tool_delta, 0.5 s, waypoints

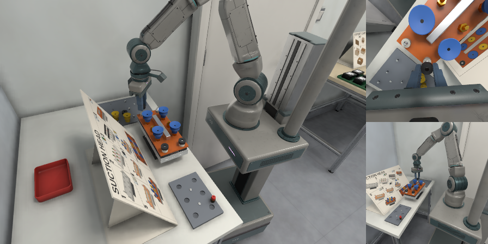R -134 488 695, 0 100 0, -22 0 -98, 24. Base. Camera 621, 4 63 78, 100 -7 0

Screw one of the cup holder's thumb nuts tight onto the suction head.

R500501513500500501476 B500500500
